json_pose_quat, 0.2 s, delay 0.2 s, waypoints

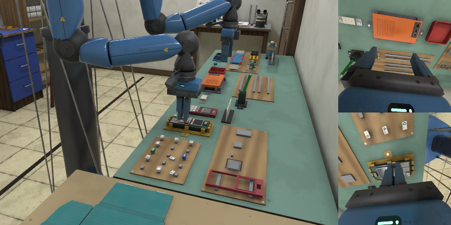R 366 -90 50, 0 -1 -100, -100 -4 0, 8. L 407 383 137, 0 0 -100, 0 100 0, 94. Base. Camera 608 -871 440, -31 85 -42, 93 35 2
{"right": {"position": [0.366, -0.090, 0.050], "rotation": [0.003, 0.722, -0.692, 0.002], "gripper": 0.008}, "left": {"position": [0.407, 0.383, 0.137], "rotation": [0.000, 0.000, -1.000, 0.000], "gripper": 0.094}, "base": [0.000, 0.000, 0.000]}

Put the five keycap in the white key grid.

{"right": {"position": [0.353, -0.060, 0.046], "rotation": [0.001, 0.725, -0.688, -0.001], "gripper": 0.000}, "base": [0.000, 0.000, 0.001]}
